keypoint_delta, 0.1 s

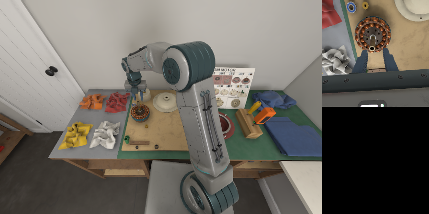R -136 517 501, 1 100 0, 100 -1 0, 32. Base. Camera 717, 0 77 64, 100 0 0

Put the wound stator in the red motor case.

R494512501500500500500501500 B500500500
